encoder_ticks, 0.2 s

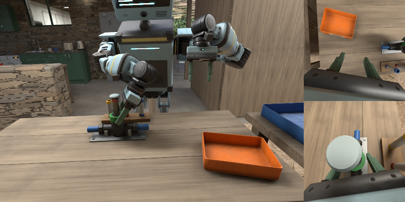R joints 108 -8 -86 49 -130 108 121, 624 -50 84, 21 -54 -82, -93 -36 0, 71. L joints 99 50 -50 111 -109 103 43, 543 270 219, 38 -5 -92, -14 -99 0, 58. Torso joints 406. Camera 1199 158 380, -92 -11 -36, -11 99 -3
3275,1959,1069,2601,571,3275,3427,71,3178,2615,1478,3313,808,3215,2534,58,406

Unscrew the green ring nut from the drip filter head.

3278,1908,1078,2486,575,3279,3449,44,3178,2614,1477,3313,808,3215,2535,58,406
